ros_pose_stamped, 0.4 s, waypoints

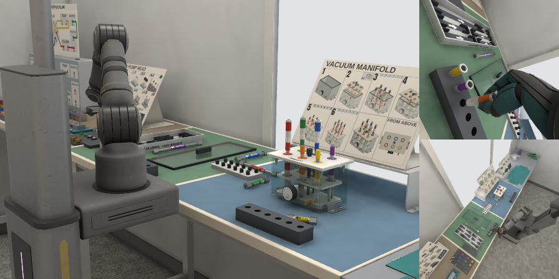R 334 397 104, 11 -22 -97, 97 26 5, 4, tips 13 27 104, 13 50 106, 6 37 55. Base. Camera -653 -1241 553, 61 76 -23, 78 -63 0
pose: {position: {x: 0.3344, y: 0.3970, z: 0.1042}, orientation: {x: 0.607, y: 0.785, z: -0.056, w: 0.112}}
gripper: {position: 0.0037}
thumb: {thumb_x: 0.0126, thumb_y: 0.0268, thumb_z: 0.1040}
index: {index_x: 0.0131, index_y: 0.0496, index_z: 0.1057}
middle: {middle_x: 0.0057, middle_y: 0.0367, middle_z: 0.0553}
base: {forward: 0.0000, left: 0.0000, turn_left: 0.000}

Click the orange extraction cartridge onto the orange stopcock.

pose: {position: {x: 0.3351, y: 0.3962, z: 0.1106}, orientation: {x: 0.607, y: 0.784, z: -0.056, w: 0.112}}
gripper: {position: 0.0000}
thumb: {thumb_x: 0.0144, thumb_y: 0.0405, thumb_z: 0.0995}
index: {index_x: 0.0151, index_y: 0.0355, index_z: 0.1006}
middle: {middle_x: 0.0057, middle_y: 0.0378, middle_z: 0.0526}
